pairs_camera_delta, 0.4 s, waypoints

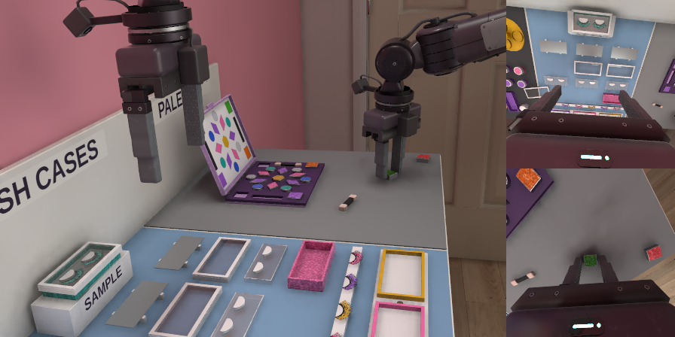R 258 0 1025, 4 92 39, 78 -27 56, 34. L -87 -19 597, 7 93 35, 29 -35 89, 110. Base. Camera 391, -7 -94 -35

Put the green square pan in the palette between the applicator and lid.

R: position x=+0 y=-1 z=+0 rotation rx=+0.0 ry=+0.0 rz=+0.1 grip=-16 | L: position x=+0 y=+0 z=+0 rotation rx=-0.1 ry=+0.0 rz=+0.0 | base forward=+0 left=+0 turn_left=+0.0
